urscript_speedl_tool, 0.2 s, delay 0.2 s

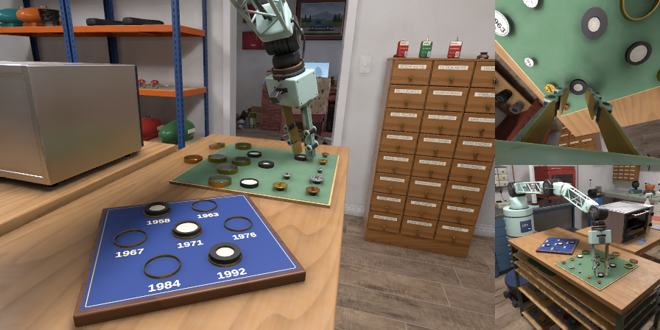R 178 254 934, 27 94 21, -61 0 79, 44. Base. Camera 1155, 1 31 95, 100 -2 0

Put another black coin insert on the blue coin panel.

speedl(in_tool([-0.011, -0.005, -0.068, 0.01, 0.00, 0.02]), a=5)
rq_move(199)
set_base([0.000, 0.000, 0.00])
